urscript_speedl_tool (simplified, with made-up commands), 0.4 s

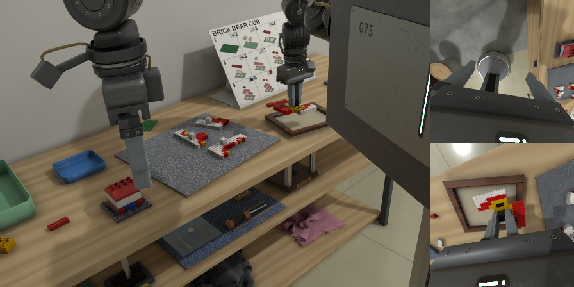R 208 506 1190, 0 100 0, -84 -1 -54, 15. L -125 262 474, 0 100 0, -24 0 97, 110. Base. Camera 594, -4 47 88, 100 8 0

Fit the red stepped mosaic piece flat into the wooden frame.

right: speedl(in_tool([0.010, -0.065, 0.064, -0.02, -0.01, 0.24]), a=5)
right: rq_move(254)
left: speedl(in_tool([0.000, 0.000, 0.000, 0.00, 0.00, 0.00]), a=5)
left: rq_move(0)
set_base([0.000, 0.000, 0.000])
